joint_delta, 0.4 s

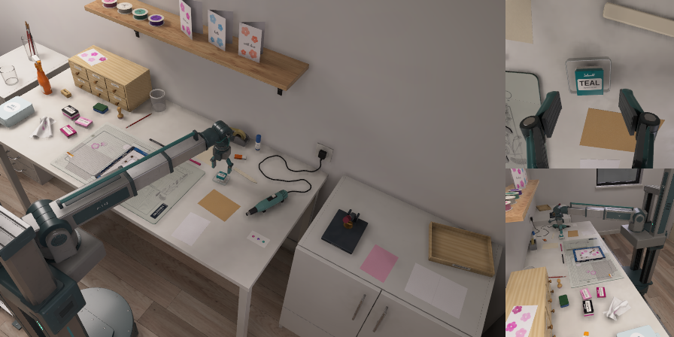R joints 19 94 149 150 0 -94 -27, 766 -250 840, 0 0 -100, 13 -99 0, 68. Torso joints 528. Base. Camera -398 -1046 2303, 61 33 -72, 53 -85 6

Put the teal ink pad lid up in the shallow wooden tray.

R500471499499500529500500
